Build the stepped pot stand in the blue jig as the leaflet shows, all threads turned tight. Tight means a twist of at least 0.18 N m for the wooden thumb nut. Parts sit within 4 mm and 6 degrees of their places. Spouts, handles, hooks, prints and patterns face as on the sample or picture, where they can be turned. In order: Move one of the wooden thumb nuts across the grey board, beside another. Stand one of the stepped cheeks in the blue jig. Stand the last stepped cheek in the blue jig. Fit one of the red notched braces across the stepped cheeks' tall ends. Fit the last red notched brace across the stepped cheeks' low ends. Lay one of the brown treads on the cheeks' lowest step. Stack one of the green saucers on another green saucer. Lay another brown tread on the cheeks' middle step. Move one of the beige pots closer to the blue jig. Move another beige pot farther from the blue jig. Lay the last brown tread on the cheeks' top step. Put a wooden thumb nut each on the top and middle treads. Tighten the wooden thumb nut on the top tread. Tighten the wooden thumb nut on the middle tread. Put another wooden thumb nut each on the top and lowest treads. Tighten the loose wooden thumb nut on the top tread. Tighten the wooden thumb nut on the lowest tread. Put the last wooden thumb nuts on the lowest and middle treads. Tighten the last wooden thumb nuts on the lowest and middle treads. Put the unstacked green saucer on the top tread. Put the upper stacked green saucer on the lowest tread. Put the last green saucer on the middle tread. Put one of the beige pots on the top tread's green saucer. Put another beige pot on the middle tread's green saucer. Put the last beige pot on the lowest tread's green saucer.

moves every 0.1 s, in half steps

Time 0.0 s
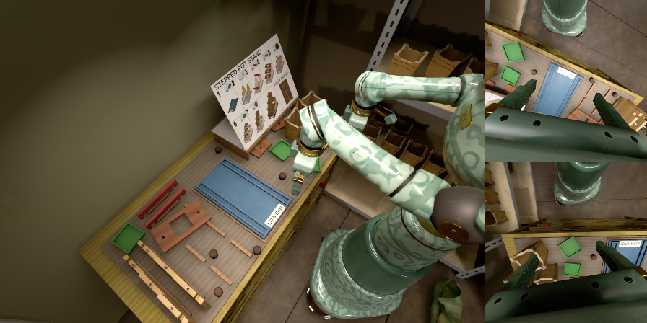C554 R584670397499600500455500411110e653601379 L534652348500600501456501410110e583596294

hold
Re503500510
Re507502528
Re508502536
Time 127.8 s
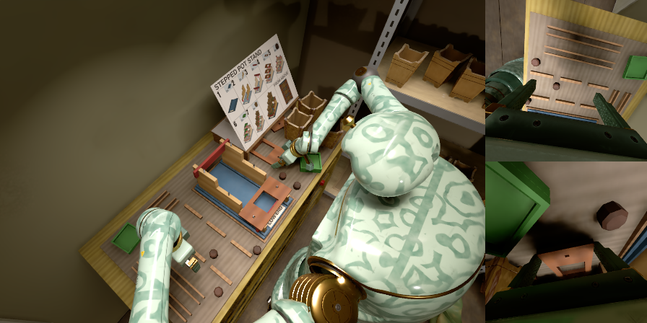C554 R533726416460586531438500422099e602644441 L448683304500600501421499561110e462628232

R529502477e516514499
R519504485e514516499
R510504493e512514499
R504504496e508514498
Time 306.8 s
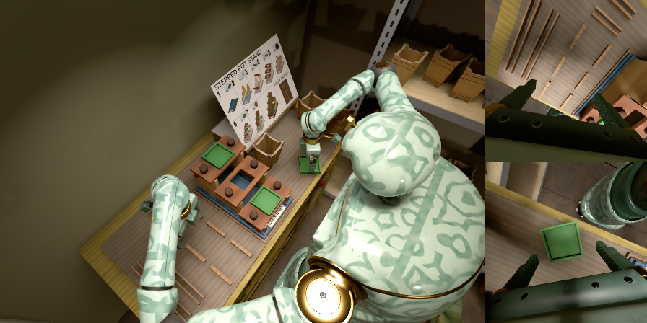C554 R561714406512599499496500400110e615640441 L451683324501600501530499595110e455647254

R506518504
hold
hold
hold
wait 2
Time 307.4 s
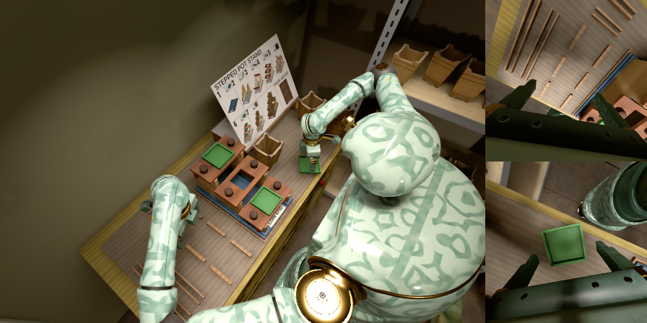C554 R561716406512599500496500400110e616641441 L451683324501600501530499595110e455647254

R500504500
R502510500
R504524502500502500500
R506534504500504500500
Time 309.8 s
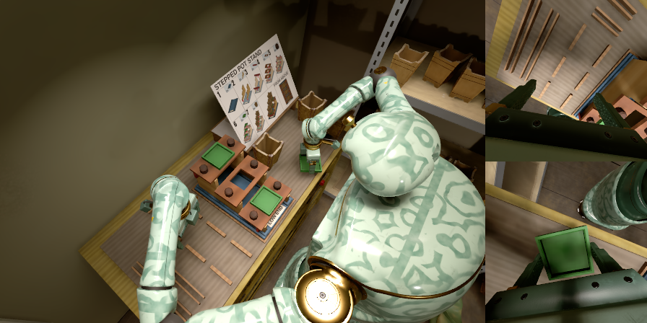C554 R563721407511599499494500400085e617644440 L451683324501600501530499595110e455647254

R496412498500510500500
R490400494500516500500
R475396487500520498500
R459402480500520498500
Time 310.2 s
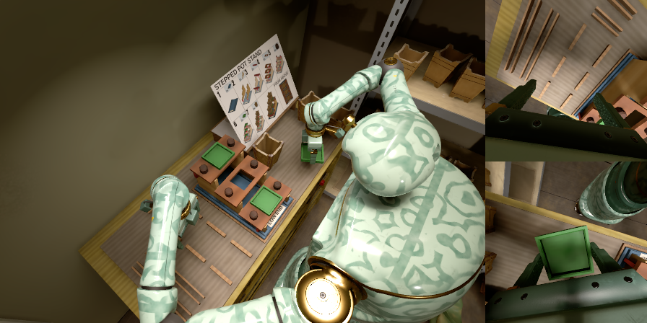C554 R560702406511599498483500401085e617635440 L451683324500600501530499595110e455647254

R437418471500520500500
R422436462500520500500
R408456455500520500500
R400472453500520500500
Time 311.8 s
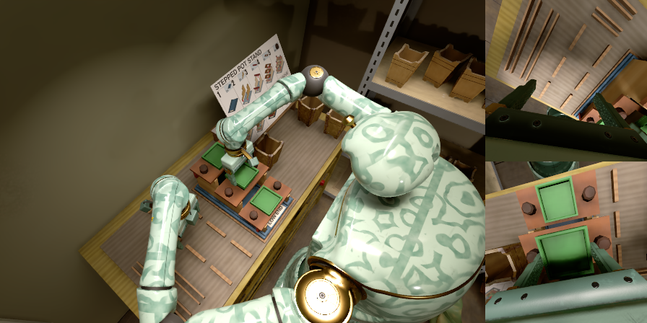C554 R492690374510599493439501421085e548623414 L451683324501600501530499595110e455647254

R500508500
R502504500
hold
hold
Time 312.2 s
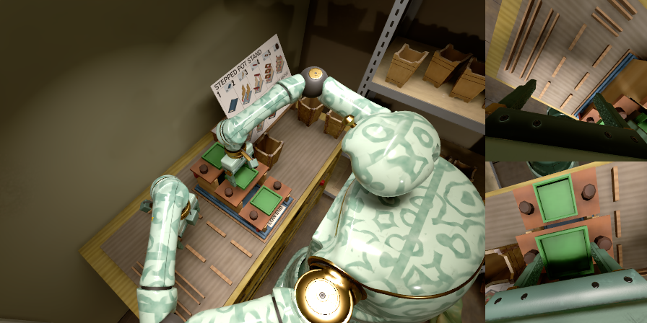C554 R492691374510599493439501421085e548624414 L451683324501600501530499595110e455647254

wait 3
R502502500500500502500
R502506502
R502512502500500502500
R504514500498500502500
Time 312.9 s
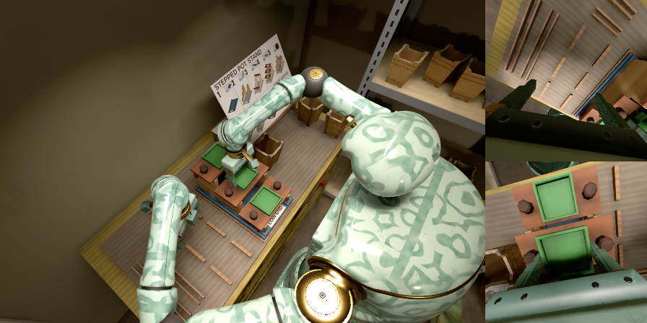C554 R492693374509599493439500421085e548625415 L451683324501600501530499595110e455647254

R504516500
R502516500500500502500
R500516500
R500512500
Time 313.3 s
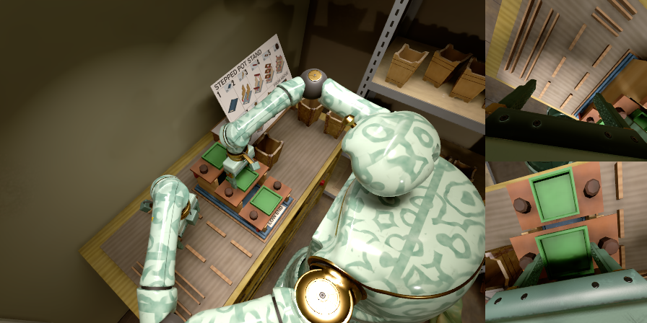C554 R492696374508599492439499421085e549627416 L451683324501600501530499595110e455647254

R502508500
R502504500
R502504498
hold
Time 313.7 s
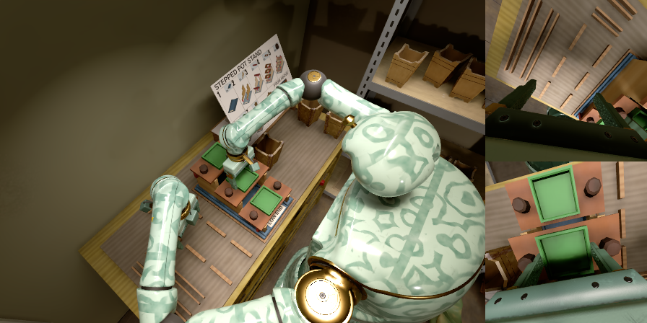C554 R492697374508599493439499421085e548628415 L451683324501600501530499595110e455647254

hold
R502504500500500502510
hold
hold
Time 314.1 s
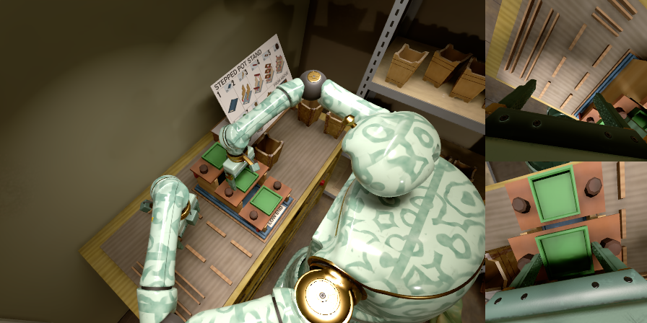C554 R492698374508599493439499421095e548628415 L451683324501600501530499595110e455647254

hold
hold
hold
R500488498
R502474502
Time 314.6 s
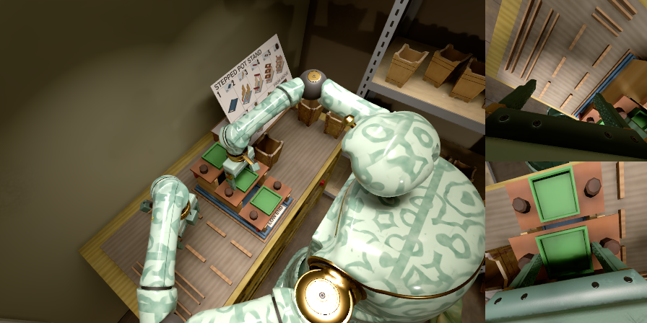C554 R492696374508599493439499421095e548627415 L451683324501600501530499595110e455647254

R511458517
R524454535502502502515
R545464566506502504500
R560482589508502504500
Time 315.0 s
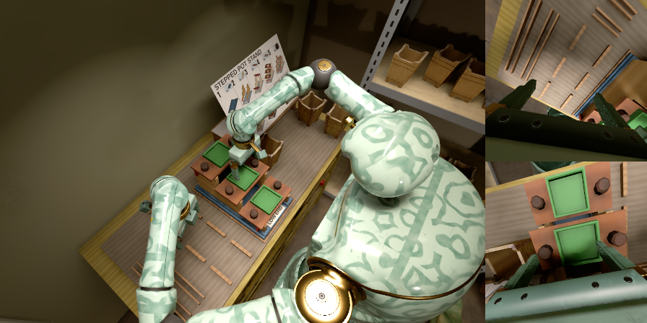C554 R498689384504600494438498421110e555622421 L451683324501600501530499595110e455647254

R561502593508500504500
R559508591508500504500
R560508589506500504500e582518548
R558508585506502504500
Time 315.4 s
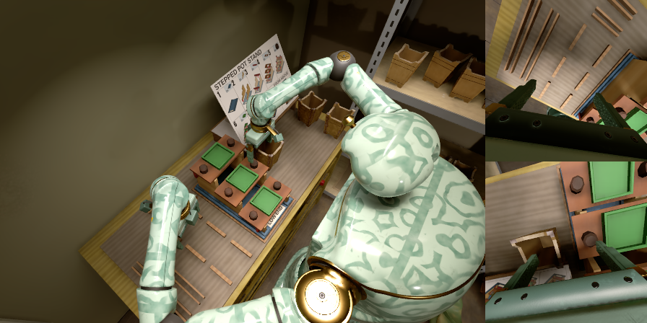C554 R510691403500600498439499421110e573624433 L451683324501600501530499595110e455647254

R550508575
R539506556504500502500
R524502533
R511500515
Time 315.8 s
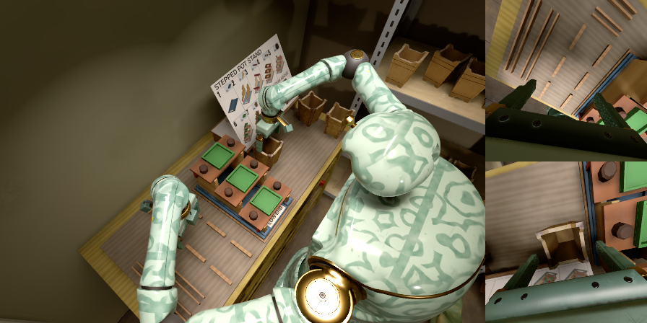C554 R517692413499600500438499421110e585626438 L451683324501600501530499595110e455647254

hold
R502500502
hold
hold
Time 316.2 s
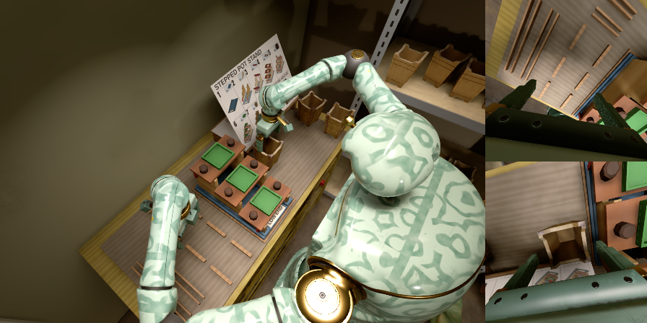C554 R518692414499600500438499421110e586626438 L451683324501600501530499595110e455647254

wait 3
R500502498
R500510498
R502524500
R502536500
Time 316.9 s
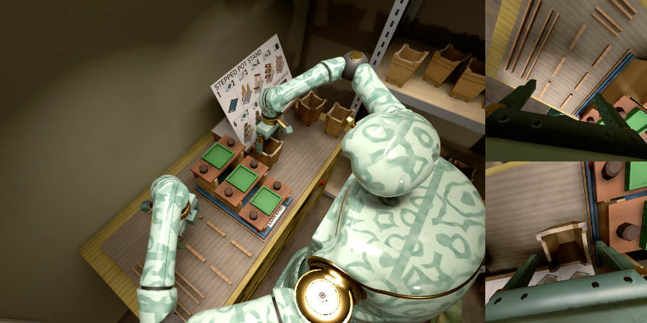C554 R518694413499600500438499421110e585628438 L451683324501600501530499595110e455647254

R502544500
R500546500502500500500
R502538500
R502528500
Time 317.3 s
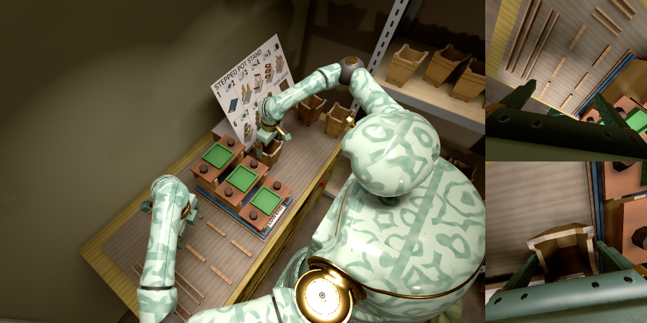C554 R518704414499600501438500421110e584633438 L451683324501600501530499595110e455647254

R502518500
R500510500500500500500
R500504498
hold
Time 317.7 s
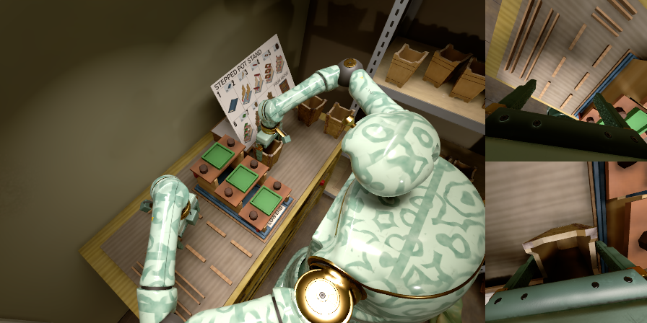C554 R518706414499600501438500421110e584634438 L451683324501600501530499595110e455647254

R502500498500500500460
R502500500500500500460
R500498500500500500460
R500498500500500500490
R500498500500500500490
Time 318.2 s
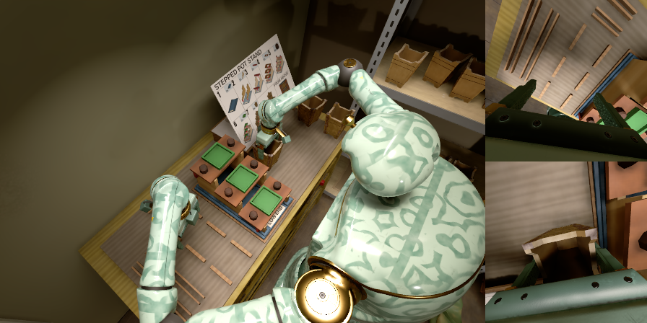C554 R518707414499600501438500421090e584634438 L451683324501600501530499595110e455647254

R500498500500500500490
hold
hold
R502498498
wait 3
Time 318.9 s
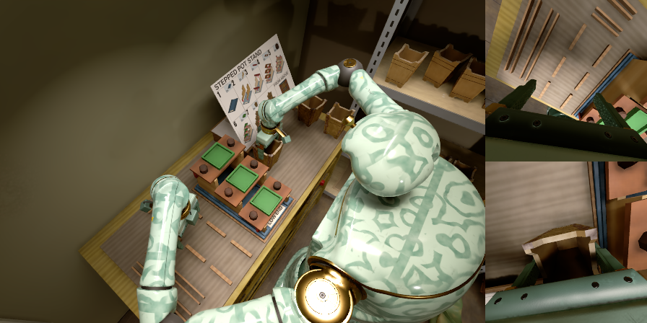C554 R518707414500600501438500421090e584634438 L451683324501600501530499595110e455647254

R500490500
R500478500
R500458500
R502440500
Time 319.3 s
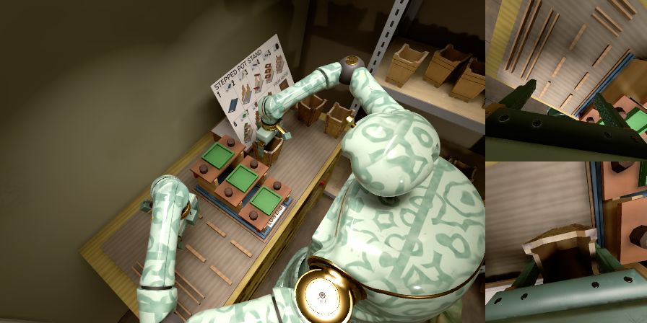C554 R518701414499600501438500421090e584632438 L451683324501600501530499595110e455647254

R502414498
R500398498
R496390498
R490388495
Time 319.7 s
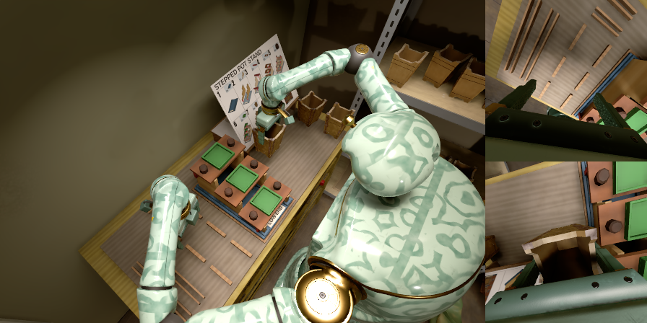C554 R517680414499600501438500421090e586621437 L451683324501600501530499595110e455647254

R477392489
R461398482
R443410473
R430424464
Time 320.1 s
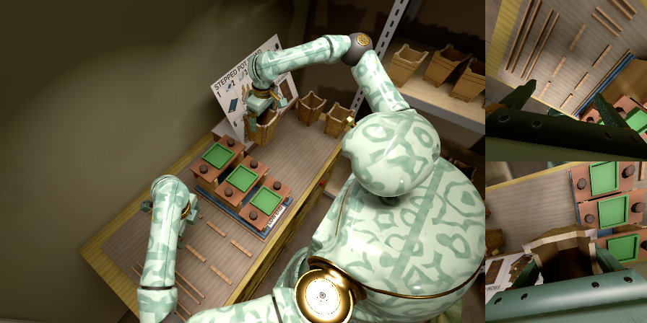C554 R508660409500600500438500421090e579608431 L451683324501600501530499595110e455647254

R418442460
R410454455
R406466455500502502500
R404474453
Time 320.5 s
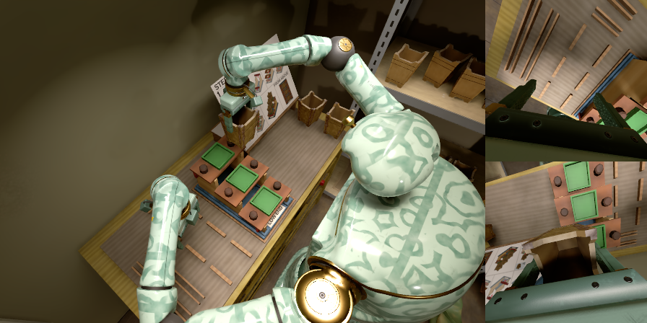C554 R491651401500600500438500422090e561603417 L451683324500600501530499595110e455647254

R404488453
R408500457e410534417
R432520468e431550442
R457536480e455550470
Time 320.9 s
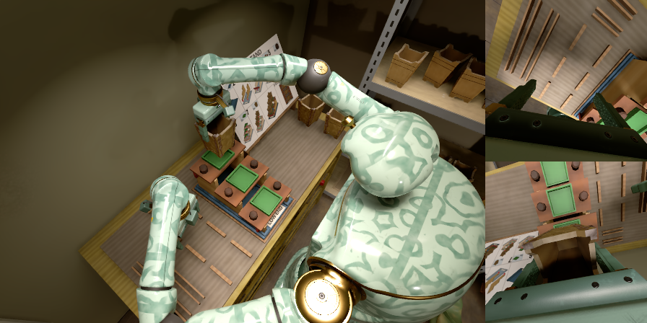C554 R472652391500600500438500422090e544609401 L451683324501600501530499595110e455647254

R480532493
R496518498
R502508500
hold
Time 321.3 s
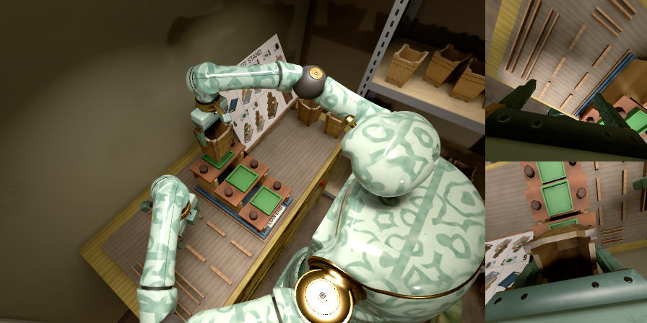C554 R470656391499600500437500422090e541613400 L451683324501600501530499595110e455647254

hold
hold
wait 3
R502502498
R502506498
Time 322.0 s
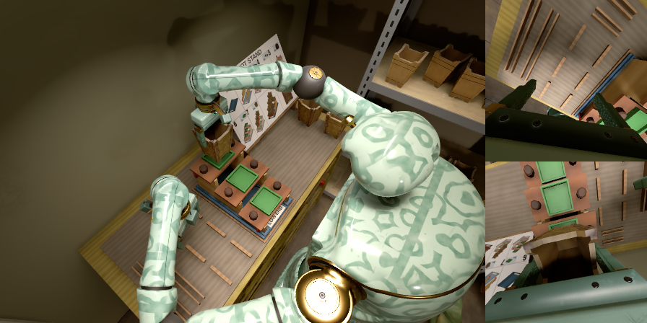C554 R470656391499600500437500422090e541614401 L451683324501600501530499595110e455647254

R504510498500498500500
R504514498
R504518500
R502518500
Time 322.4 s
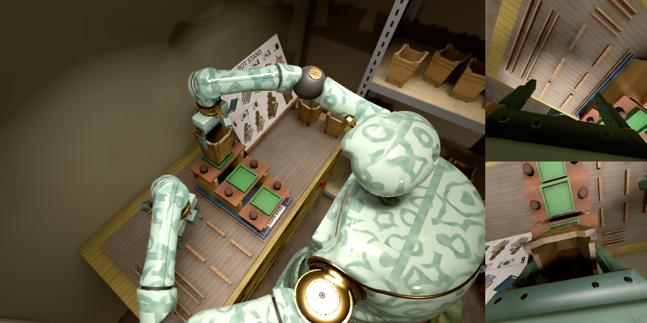C554 R471660391499600500438500421090e542615402 L451683324501600501530499595110e455647254

R502514500
R502512500
R502508500
R502504498
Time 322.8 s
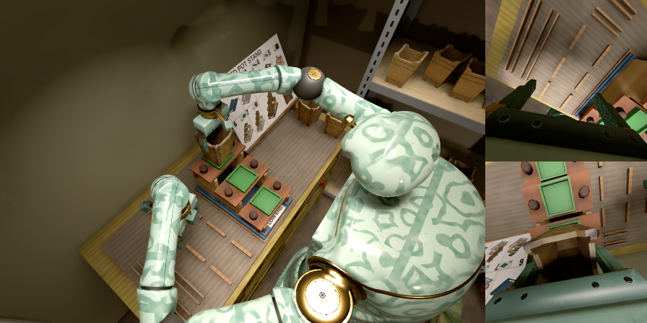C554 R471662391499600501438500421090e542617403 L451683324501600501530499595110e455647254

R500502498
hold
hold
R500504500500500500520
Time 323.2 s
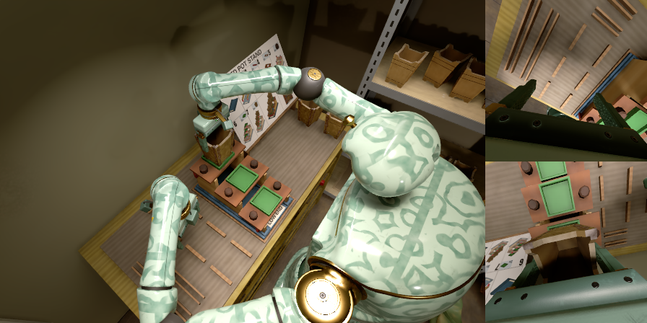C554 R471662391499600501438500421091e542617403 L451683324501600501530499595110e455647254

hold
R502502498
R502498498
hold
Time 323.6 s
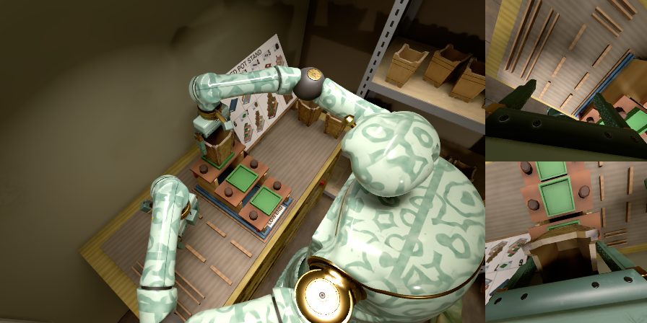C554 R471663391500600501438500421110e542617403 L451683324501600501530499595110e455647254

hold
hold
R502486500
R502468500
R500444498
